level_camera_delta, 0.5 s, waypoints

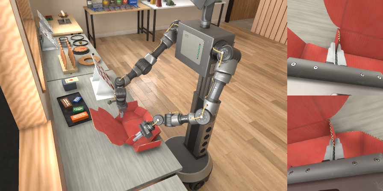R -140 1055 1240, 0 100 -1, -36 0 93, 2. L -34 1061 1008, -76 58 -30, -36 0 93, 2. Base. Camera 1125, 1 57 82, 100 -3 0

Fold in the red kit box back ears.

R500501500500500500498 L492495497500500499552 B500500500
